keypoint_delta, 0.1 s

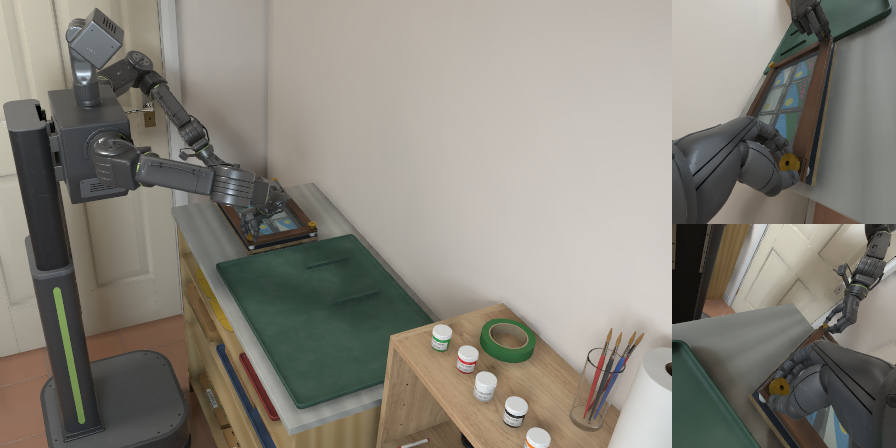R -191 1104 1712, 0 100 -1, -65 1 76, 17, tips 12 25 104, 20 53 105, 5 55 104, -8 34 50, -18 33 46. L -328 1103 1991, -2 100 0, -96 -2 29, 17, tips 12 -24 104, 20 -54 105, 6 -54 104, -8 -33 51, -17 -33 46. Base. Camera 2000, 3 52 85, 100 -6 0

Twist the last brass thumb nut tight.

R500499500485500511513500494t504529487i498487495m500489495r500500499l500500499 L499499500520502500488500498t503477491i498511497m499510495r500500498l500500499 B500500500
